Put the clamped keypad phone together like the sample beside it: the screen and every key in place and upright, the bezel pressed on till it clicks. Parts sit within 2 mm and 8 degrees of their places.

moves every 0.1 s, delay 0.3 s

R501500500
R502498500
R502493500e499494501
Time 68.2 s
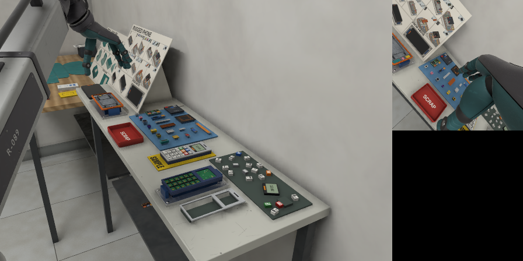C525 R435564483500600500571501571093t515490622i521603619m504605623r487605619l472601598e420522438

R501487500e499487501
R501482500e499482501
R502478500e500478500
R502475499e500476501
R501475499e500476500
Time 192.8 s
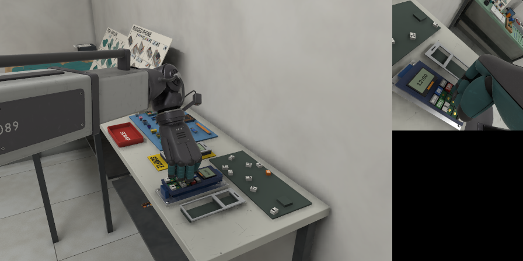C525 R495610410494599512548514414000t522545580i518550619m506536586r491532578l480532570e470552405

hold
hold
hold
R501501500
R501502500
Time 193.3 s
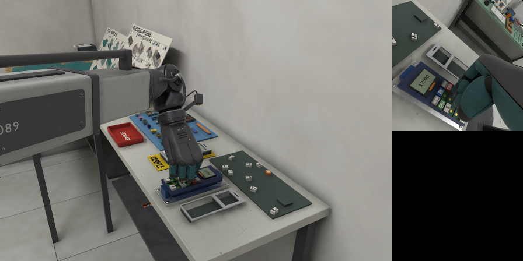C525 R496610411494599512548514414000t522545580i518550619m506536586r491532578l480532570e471552405

hold
R500501499
R499500499
R499499499
R500496499
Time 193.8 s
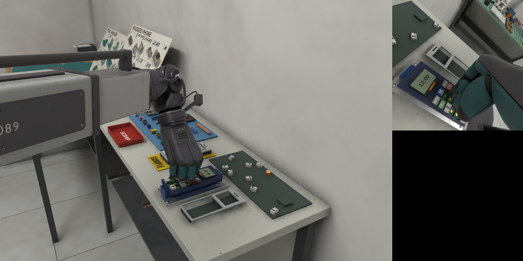C525 R496610411494599512548514414000t522545580i518550619m506536586r491532578l480532570e471553405

R501492500
R501489500
R501488500
R501492500
hold
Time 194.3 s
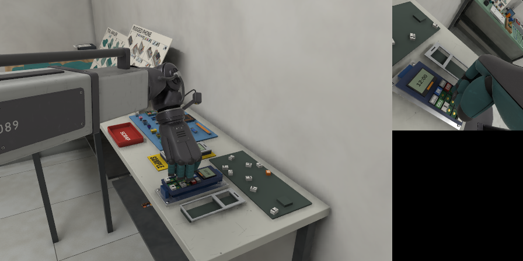C525 R495608410494599512548514414000t522545580i518550619m506536586r491532578l480532570e470551405

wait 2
Rt500500502i500503501
Rt498498513i498516504
Rt496480534i497535503
Rt494458539i498541500l501500500
Rt495448528i500538496l502500500
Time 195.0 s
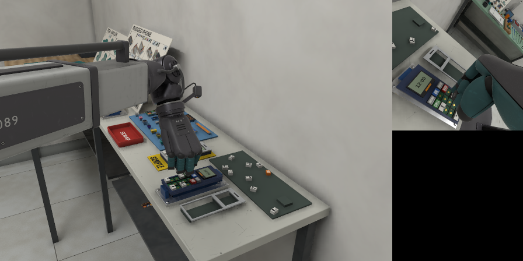C525 R495605411494599512548514414000t522545580i518550619m506536586r491532578l480532570e470548405

Rt497460511
hold
hold
hold
R503495499t500504500i500497501
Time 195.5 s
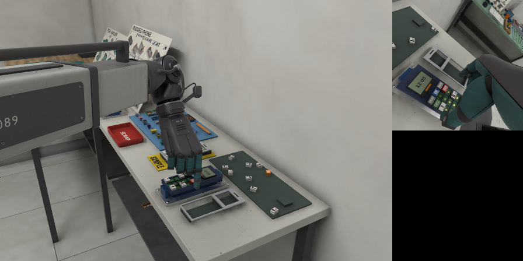C525 R495605411494599512548514414056t515497622i516600620m506536587r491532578l481532570e470548405

R507491499500499500500t500508500i499493502
R518490500501494498500t500511500i499490503
R530491501502488496500t500510499i499490501
R537495501503486496500t500510494i500489495
R539499501503485496500t500511488i500490490
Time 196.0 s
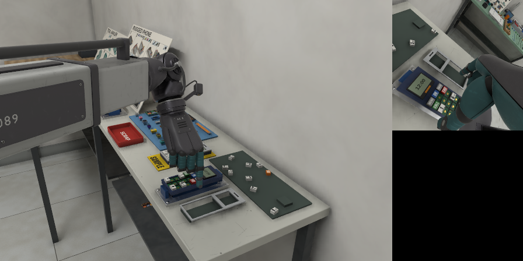C525 R496603410494599512549514414059t515494622i516600620m506536587r491532578l481532570e471547405

R541503500504484495500t500510487i501490485
R540506500504484495500t501510489i502490488
R539511500504484495500t501510493i502490493
R537517500505484496500t501510495i501489497
R530524500505485496500t501510497i501491499
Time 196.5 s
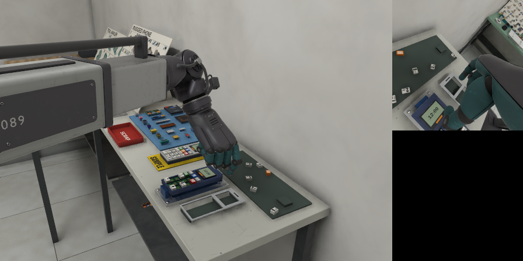C525 R516601412497599517571514431033t515511612i515583612m506536587r491532578l481532570e481545399

R523529500505485496500t501506499
R513527499505486497500i501495500
R506520499504489498500t500502500
R502511499503494499500i500498500
Rt500503500
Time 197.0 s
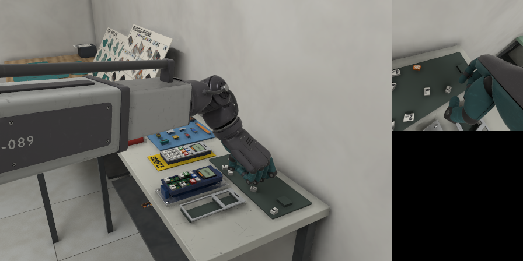C525 R533612412497597524589513456012t517526604i517569605m506536586r491532578l481532570e492555391

Rt500500499i500497499
Rt501504498i501494497m500499497r501499497l501500498
R501501501t501500500i500499500m500501500r500499500l501500500
R502504504t500501501i499502501m500501501
R502507506500501500500r500500501
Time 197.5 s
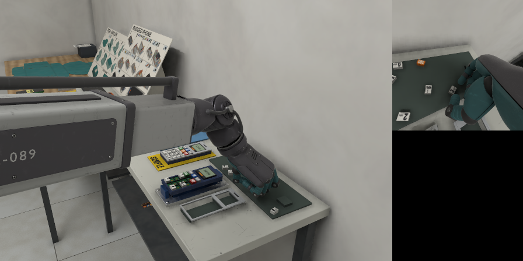C525 R534617412496596528593514466007t517529604i518566605m506536586r491532578l481532570e493560386

R502508505i500502500
R501507502
hold
R501501499
hold
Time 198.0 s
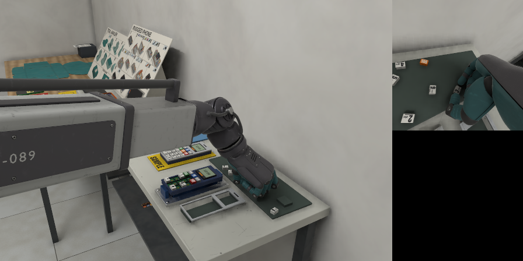C525 R535620414496596528593514465006t517530604i518566605m506536587r491531578l482532570e494563389

hold
Rt500502499i500499500
Rt500505500i500496500
hold
Rt500504500i500496500
Ri500497500
Rt500499500i500499500
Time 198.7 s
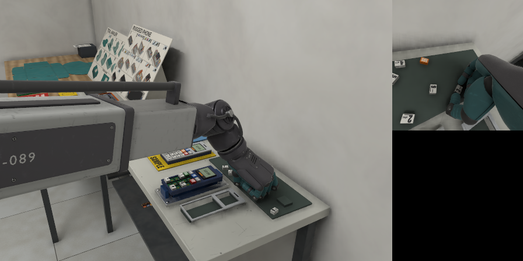C525 R535621414496596528593514465004t517531604i518565604m506537587r491531578l482532570e494563388

Rt501504497i502493496m500499498r500500498l501500499
Rt502511492i503487491m500498496r500499496l501499497
Rt502515491i503485490l502499496
Rt501512493i501490494m501498496r500499496l502499496
R501499500i501490496m501498496r500499496l502500496
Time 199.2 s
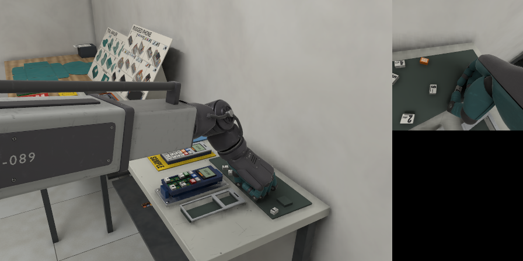C525 R535621414496596528593514465000t518534604i519561604m506536586r491531578l482532570e494563388

R501496500t500510494i501492497m500498496r500499496l501499496
R499492500500501500500t500508495i501494498m500499496r500499496l501499496
R494483500498506501500t499506496i499496498m500499496r500499496l501499496
R486476499496512502500t500504496i500498499m500499496r500499496
R470477498496517504500t500503497i500499500m500499496r500499496l500501499
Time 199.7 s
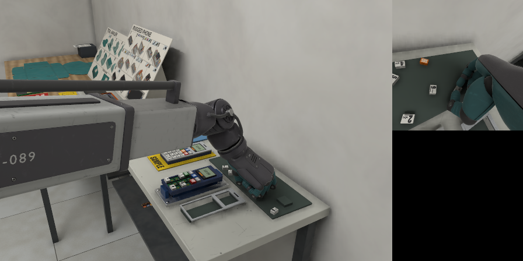C525 R535620414496596528593514465000t519535605i521558603m507533580r492530573l484531563e494563388

R456482497495520505500t500502497m500500498r500500497
R449489497495521506500t499501498i500499500m500501501r500501499l500501503
R448495497496522506500i500499500m500502504r500501501l500501504
R452500497496522507500t499500499i500499500m500502505r499501503l500501505
R458504497496520507500m500502505r499501503l500501505
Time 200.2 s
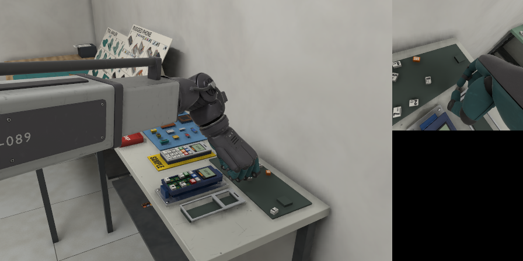C525 R522609413498597522581515443000t518535605i519559604m507532575r492528568l483530559e484552395

R471507498497517506500t500500499m500501504r499501503l500501505
R483508499498513506500m500501504r500500502
R493505499499507504500r500500501
R499502499t500502499i500498499m500500501r500500499
Rm500500498r500500498l501500500
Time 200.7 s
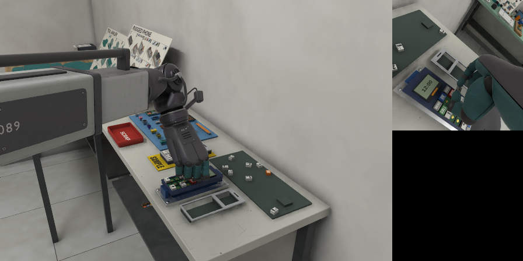C525 R498609411496598517552517416000t517535604i519560605m507534580r491530573l483531564e471551402

Rt500503498i500497498m500499497r500499497l501500499
R501501500499500500500r500499496
R501504500497500498500t500502498i500498499
R500506500496500496500t500502499r500500498
R500506500497500496500
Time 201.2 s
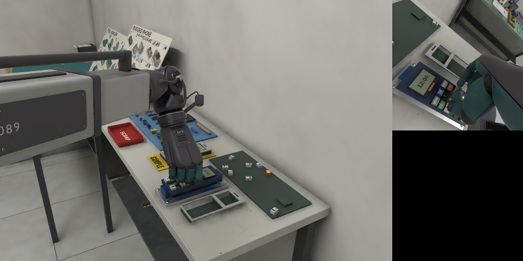C525 R496611410494598517546517413000t518535604i519560604m507534581r491530574l483531565e471552403

R501505500r500500499
Rm500500501l500500502
R502501501i500499500r499500500
Rt500501499m500501502r500500501l500500503
R501500501
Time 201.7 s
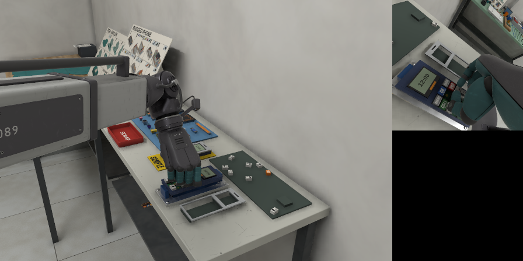C525 R496613410499599512546511412000t518535605i519559604m507534580r492530572l483531564e469556405

Rt500500499m499501502r500500501l500501503
Rm499501502
R501500500
Ri500499500m501500500l501500500
Rt500500501i500501500m501499499l500499499
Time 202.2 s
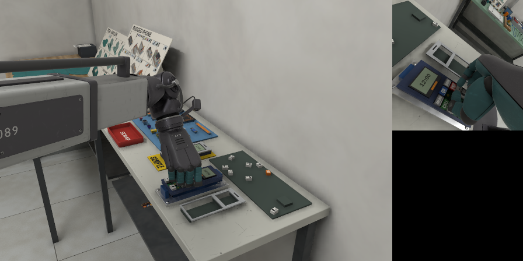C525 R496614411499599512546511412000t517535604i519560604m507535582r492530574l482531566e469556406

Rt500499500
Ri500501500m500500499
Rt500498500i500501500
Rt500497500i499503500
Rt500498500
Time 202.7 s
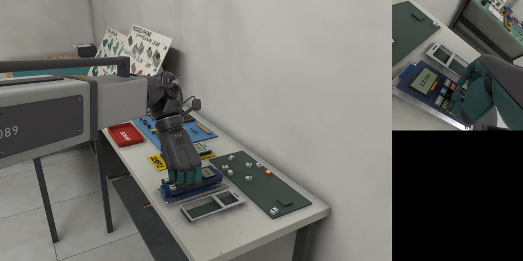C525 R496614411499599512546511412000t518535605i519561604m507534582r491530575l482531566e469556406

R501499500
R503496500m500500502r500500501l501501502
R507492502500499500500m499501503r500501502
R517490506500494498500l500501502
R529491510500488496500m499501503r500501502l500501502
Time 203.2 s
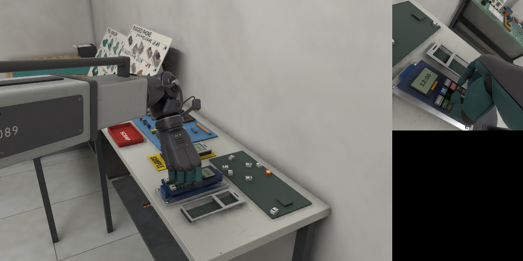C525 R496613411499599512546511412003t518532604i518564605m507535582r491530575l482531566e469556406

R540494514501484495500l500501502
R547496517501483495500l500501502
R550499518501484495500
R551501518502484495500i500499500
R550503518503483494500l500500501
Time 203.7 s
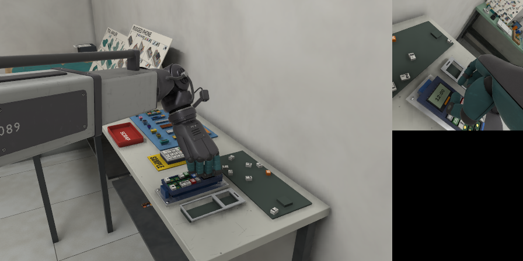C525 R508609415501599512560509421003t518532604i518564605m506536586r491531578l482532569e475553408

R549505517503483494500
R545509515503483495500
R538513513504484495500
R525515508504486495500
R512514503503488496500
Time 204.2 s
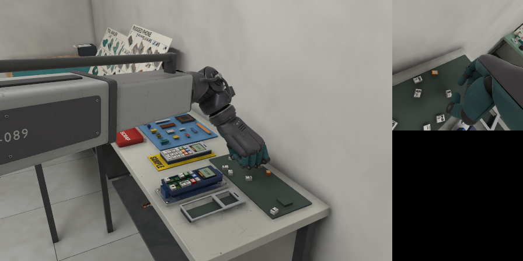C525 R535610426505598516583505444003t518532604i518564605m506536586r491531578l482532570e493556410

R505509500502493498500
hold
hold
hold
R502504504
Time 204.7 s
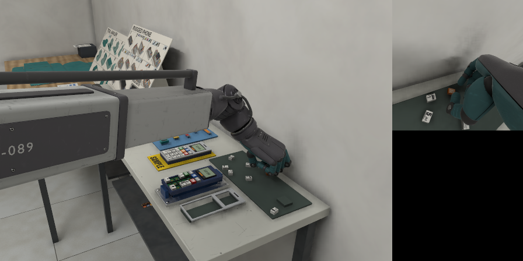C525 R547617430507597523594502465003t518532604i518563605m506536586r491531578l481532570e501563406

R503508507500501500500
R502509505
R501507501
hold
R501501499
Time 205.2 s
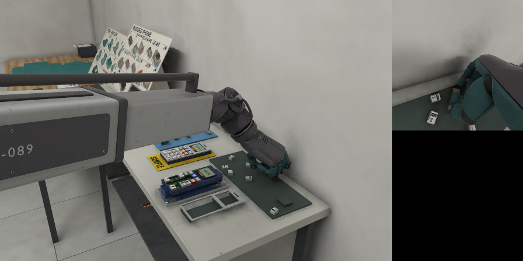C525 R547619432507597523593501464003t518532604i518563605m506536586r491531578l481532570e501565408

hold
hold
Rt500502500i500498500
Rt500505500i501495499
hold
Rt500504500i501496499
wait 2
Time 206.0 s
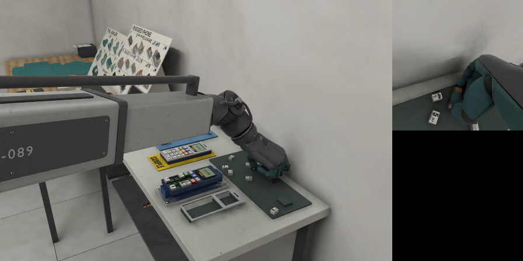C525 R548620432507597523593501464000t518534604i519561604m506536586r491531578l481532570e502566408

Rt500498500
Rt500501498i500496498m500500499r500499498l501500499
Rt500502498i500495498m500499498r500499497l501499498
R500496500t501504498i501495498m500499496r500499496l501499497
R500492499500499500500r500499496l501499497
R498489498500493500500t500505497i501495497m500499496r500499496l501500497
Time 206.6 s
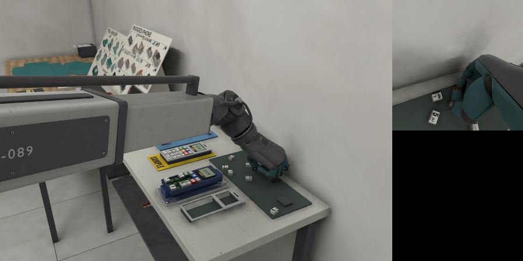C525 R548620432507597523593501464000t518536604i519558603m506536586r491531578l482532570e502566408

R496487497500485501500t500506497i501494497m501498496r500499496l501500497
R494488495500477502500t500507496m501499496r500499496l502500496
R493490494500471502500t500505497i501495498m501499496r500499496l502500496
R492491494500468502500t500504497i500497498m500499496r500499496l501500496
R491492494500467502500t500503498l500500499
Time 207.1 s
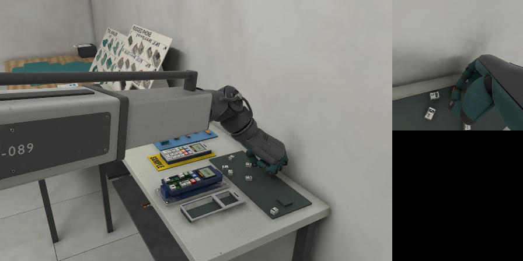C525 R546616432504597523597502475000t518537604i519556603m506534581r492530573l482531565e501562404

R490494494500467502500t500502498i500498498m499500500r500501498l500500501
R489495494499467502500i500498499m500501502r500501501l500500504
R489495494499466502500m500501504r500501502l500500505
R488496495499466503500t499501499i500499500m500501505r500501503
R488497495499467502500r499501503l500501504
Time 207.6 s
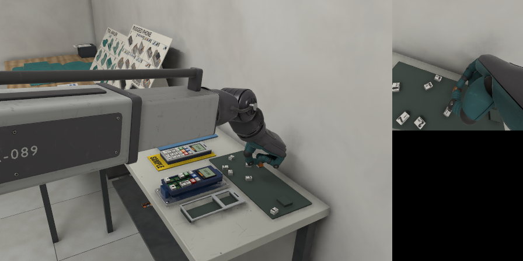C525 R540611428487597520594505534000t518537605i519556603m507533576r492529569l483531561e504557388

R487497496498467502500m500501504l500501503
R487497496498467502500t500500499m500501503r500500502l500501503
R487498496498466502500
R487498496498466501500m500501502r500500501l500500502
R486498496499467499500
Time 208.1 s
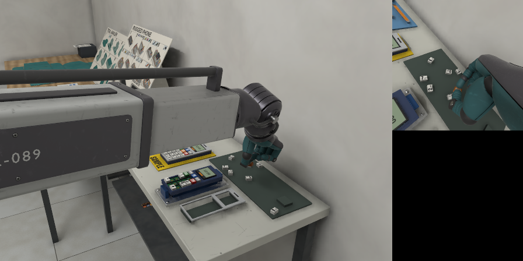C525 R533609425477597505555509583000t517537604i519557604m507534582r491531574l482531566e513554382

R485498495500467497500l500500502
R485499495500467496500
R485499496500467495500l501501501
R484499496499467494500
R484500495498467494500
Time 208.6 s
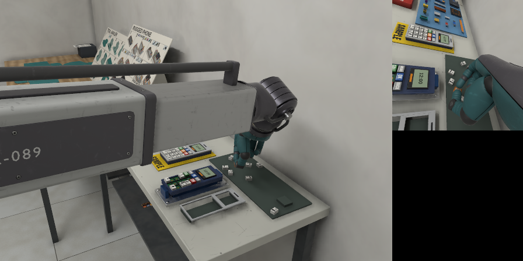C525 R525608422483598489495510599000t518537604i519556604m507535584r491531576l482531568e519552385

R484500496497467495500r500500501
R484499496496467496500
R484499496496467496500
R485500496495467497500
R485500496494468498500
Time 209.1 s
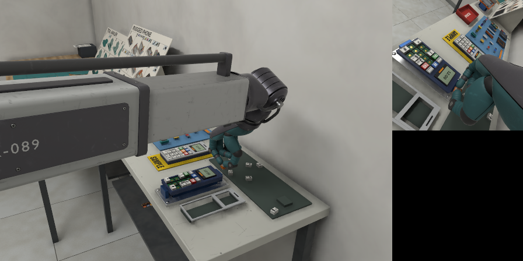C525 R516607419504599483438516577000t518537604i519556604m507535584r491531576l482532569e516550392

R484500496494468498500
R484501496494467499500
R485501497493467501500
R485501497493467501500
R485502497495469501500
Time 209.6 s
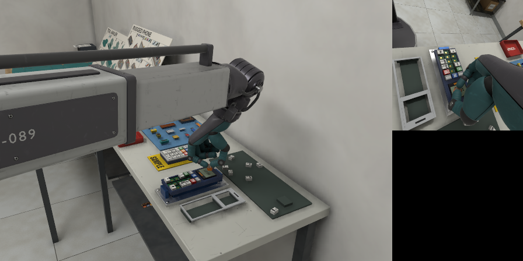C525 R508607417521596484406525525000t518537604i519556604m507535584r491531577l482532569e508549403

R485503497496472501500
R487505498497478500500
R490507499499485500500
R495505499500493500500
hold
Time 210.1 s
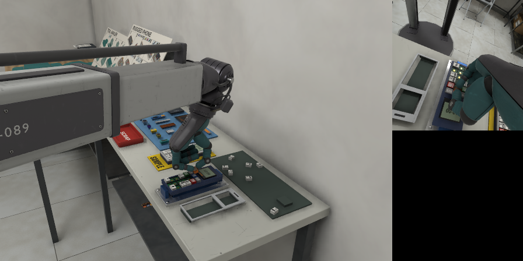C525 R500608416529595491409524465000t518537604i519556604m507535584r491531577l482532569e495551413

hold
R501502501495502500500
R502503501491504501500
R502504501493503501500
R501504500
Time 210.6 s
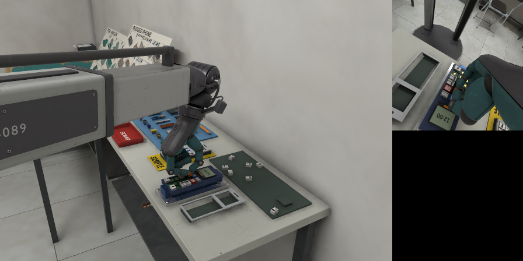C525 R497610415530595495415524453000t518537604i519556604m507535584r491531577l482532569e490552414

R501504499
R501504499
R500502499
R500501498
hold
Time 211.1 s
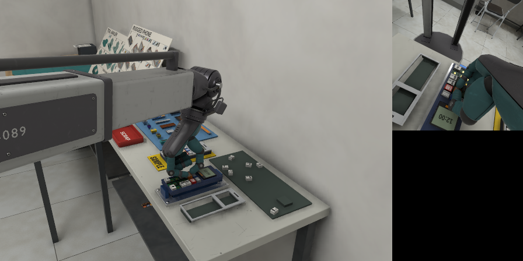C525 R497612415529594485413519454000t518537604i519556604m507535584r491531577l482532569e492556418

hold
Rm499501501r500500499l500500501
hold
Rm500500501
Ri500499500m501500500r499500500l501500500
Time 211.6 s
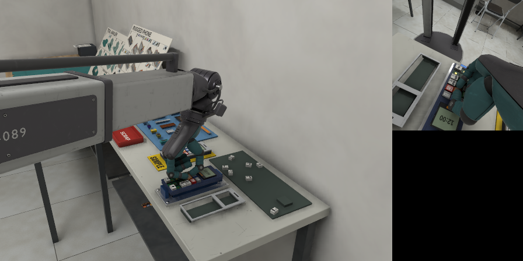C525 R497613415529594485413519454000t518537604i519556604m507535584r491531577l482532569e491557418

Rt500499500i500501500m501499499r500500501
hold
Rt500498500
Rt500497500i499504501m499500501l500500501
Rt500499500m499501502
hold
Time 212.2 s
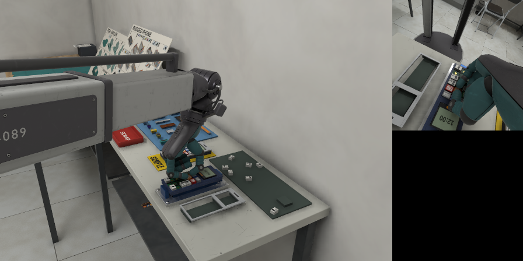C525 R497613415529594485413519454000t518536604i519557604m507535585r491531578l482532569e491557418

R501499500i500501500l500501501
R502495500
R505492500501502500500
R508492501503508498500l500500501
R510493502505515497500
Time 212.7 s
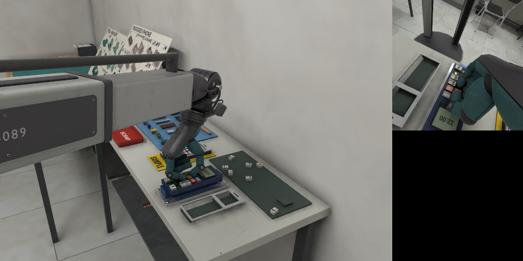C525 R497613415529594485413519454000t518535604i518561605m506536586r491531578l482532570e491557418

R512495502507522497500
R513497502508529498500
R514497502508532499500
R514498502508532500500
R514499503507532501500
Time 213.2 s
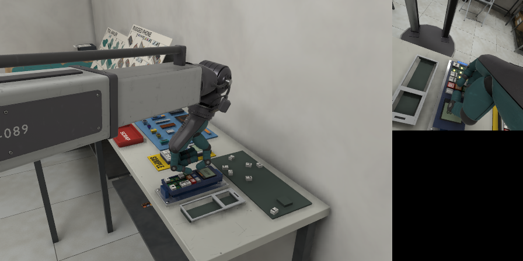C525 R501609416529594485406525476000t518535604i519560605m506536586r491531579l482532570e497552414

R514499503506532502500
R514499502506532502500
R514499502506532503500
R514499502505532504500
R515500502504532505500
